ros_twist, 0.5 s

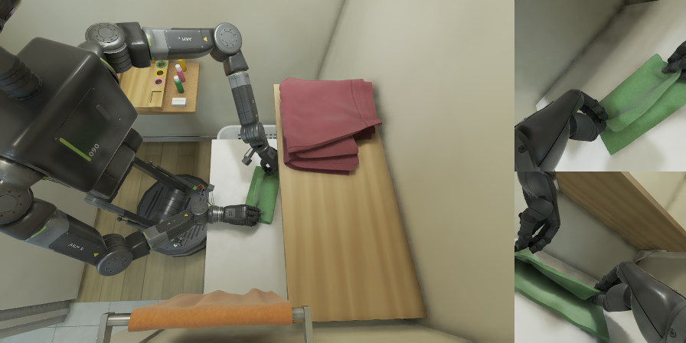R 505 25 37, 71 29 -64, 64 11 76, 0, tips 16 39 126, 23 51 126, 4 49 126, -13 47 122, -28 49 109. L 489 207 49, -14 -9 -99, -99 4 14, 0, tips 15 -45 123, 24 -58 126, 5 -46 121, -10 -43 56, -22 -42 51. Base. Camera 551 -192 987, -10 38 -92, 95 31 3

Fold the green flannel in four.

right_twist: {linear: {x: -0.008, y: -0.001, z: -0.003}, angular: {x: 0.00, y: -0.02, z: -0.01}}
right_gripper: {position: 0.000}
right_thumb: {thumb_x: 0.000, thumb_y: 0.000, thumb_z: 0.000}
right_index: {index_x: 0.000, index_y: 0.000, index_z: 0.000}
right_middle: {middle_x: 0.000, middle_y: 0.000, middle_z: 0.000}
right_ring: {ring_x: 0.000, ring_y: 0.000, ring_z: 0.000}
right_little: {little_x: 0.000, little_y: 0.000, little_z: 0.000}
left_twist: {linear: {x: -0.008, y: -0.001, z: -0.003}, angular: {x: 0.00, y: 0.05, z: 0.00}}
left_gripper: {position: 0.000}
left_thumb: {thumb_x: 0.000, thumb_y: 0.000, thumb_z: 0.000}
left_index: {index_x: 0.000, index_y: 0.000, index_z: 0.000}
left_middle: {middle_x: 0.000, middle_y: 0.000, middle_z: 0.000}
left_ring: {ring_x: 0.000, ring_y: 0.000, ring_z: 0.000}
left_little: {little_x: 0.000, little_y: 0.000, little_z: 0.000}
cmd_vel: {linear: {x: 0.000, y: 0.000}, angular: {z: 0.000}}
